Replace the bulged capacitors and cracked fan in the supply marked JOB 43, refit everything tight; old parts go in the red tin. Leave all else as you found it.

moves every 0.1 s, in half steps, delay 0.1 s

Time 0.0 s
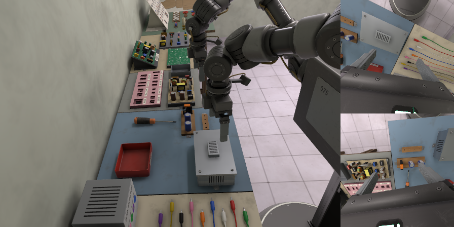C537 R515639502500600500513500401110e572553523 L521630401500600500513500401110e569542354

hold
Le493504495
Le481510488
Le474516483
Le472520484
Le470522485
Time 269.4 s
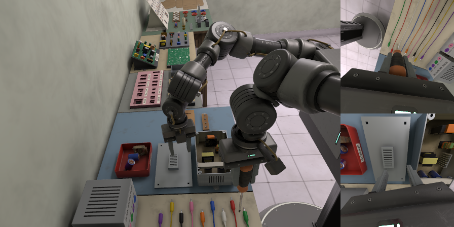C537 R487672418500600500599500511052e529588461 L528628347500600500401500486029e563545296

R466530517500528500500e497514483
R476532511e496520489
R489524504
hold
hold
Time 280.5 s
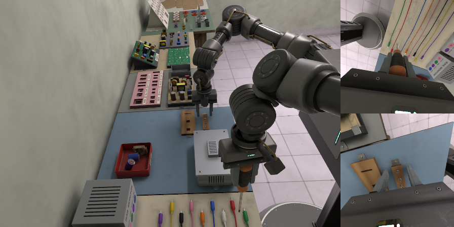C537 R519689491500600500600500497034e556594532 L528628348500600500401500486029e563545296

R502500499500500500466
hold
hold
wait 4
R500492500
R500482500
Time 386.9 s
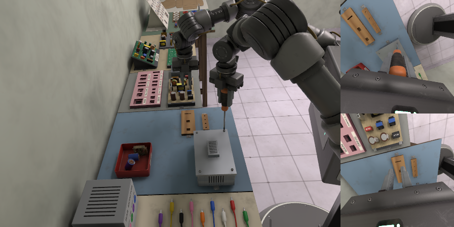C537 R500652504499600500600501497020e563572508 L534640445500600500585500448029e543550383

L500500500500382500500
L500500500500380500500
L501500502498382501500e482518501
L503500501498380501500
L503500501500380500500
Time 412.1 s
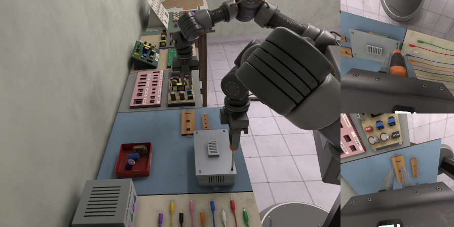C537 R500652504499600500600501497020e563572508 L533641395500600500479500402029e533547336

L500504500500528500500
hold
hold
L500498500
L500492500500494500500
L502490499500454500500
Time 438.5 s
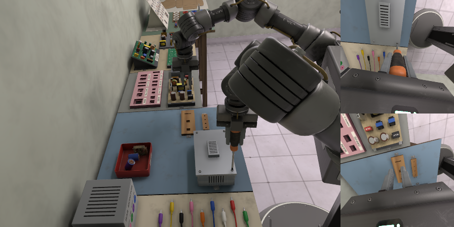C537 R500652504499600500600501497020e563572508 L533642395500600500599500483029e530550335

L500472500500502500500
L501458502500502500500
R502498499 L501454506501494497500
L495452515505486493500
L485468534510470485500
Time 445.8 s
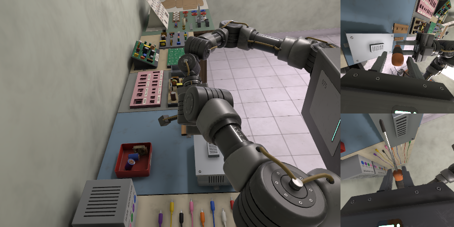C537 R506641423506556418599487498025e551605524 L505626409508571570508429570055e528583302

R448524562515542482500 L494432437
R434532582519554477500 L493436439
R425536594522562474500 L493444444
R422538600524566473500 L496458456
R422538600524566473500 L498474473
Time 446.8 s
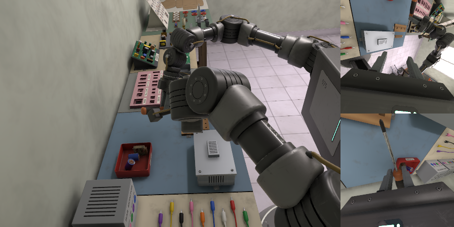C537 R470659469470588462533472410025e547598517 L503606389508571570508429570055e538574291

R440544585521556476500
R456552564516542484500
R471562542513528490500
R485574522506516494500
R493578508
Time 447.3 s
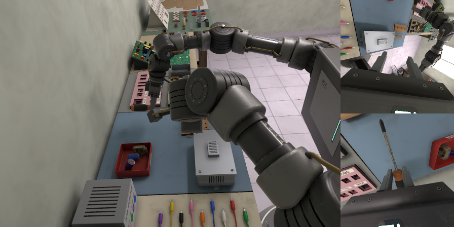C537 R458673487475596486491484402025e536603499 L503606389508571570508429570055e538574291

R498574501
R500562500
R502544499
R502528499
R501512497
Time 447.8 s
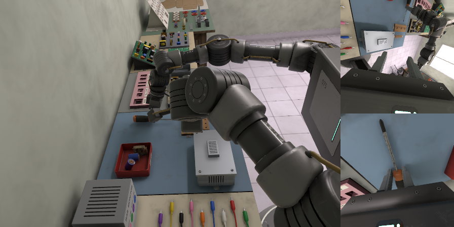C537 R458689487475596487490484402025e536613499 L503606389508571570508429570055e538574291

hold
hold
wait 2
R500498500500500500523
hold
hold
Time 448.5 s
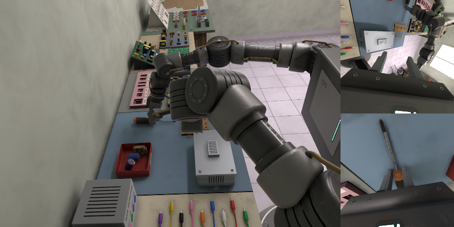C537 R458690487475596487490484402034e536613499 L503606389508571570508429570055e538574291

hold
hold
hold
R504490502
R506478503
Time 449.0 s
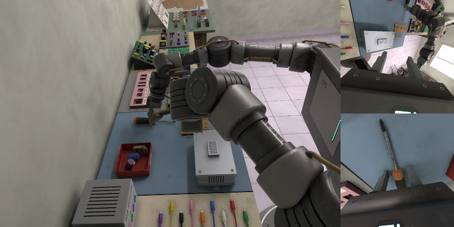C537 R458690487475596487490484402048e536613499 L503606389508571570508429570055e538574291

R510460506
R516446504e515458530
R523438500
R532436495
R539432487
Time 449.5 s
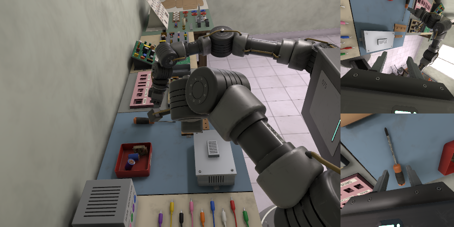C537 R463676487475596487490484402048e540603508 L503606389508571570508429570055e538574291

R546430480e532444539
R547432478e529442530
R544438480e526444522
R532456484e519460512
R520474491
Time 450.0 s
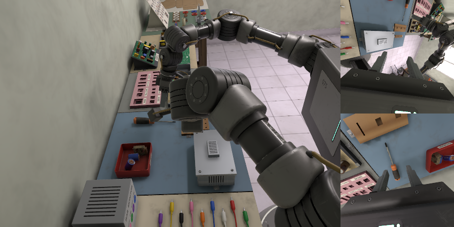C537 R474660482475596487490484402048e547590515 L503606389508571570508429570055e538574291

R510490497
hold
hold
hold
hold
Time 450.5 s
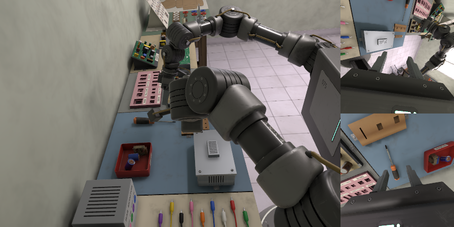C537 R475658482475596487490484402048e548589516 L503606389508571570508429570055e538574291

hold
hold
hold
hold
hold
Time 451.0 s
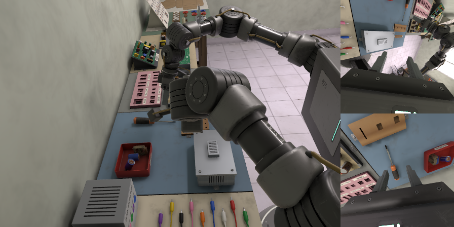C537 R475659482475596487490484402048e548589516 L503606389508571570508429570055e538574291

R500498500
done
